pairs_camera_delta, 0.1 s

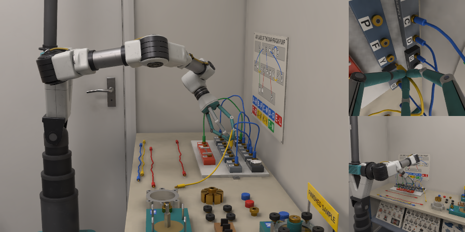R 221 86 1831, 50 81 -32, 51 -57 -64, 2, tips 0 -9 198, 6 2 200, -7 1 200. Base. Camera 583, 0 -98 -21

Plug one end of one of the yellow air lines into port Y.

position x=+0 y=+0 z=+0 rotation rx=+0.0 ry=+0.0 rz=+0.0 grip=-2 thumb thumb_x=+0 thumb_y=+5 thumb_z=-2 index index_x=-12 index_y=-5 index_z=-4 middle middle_x=+12 middle_y=-4 middle_z=-4
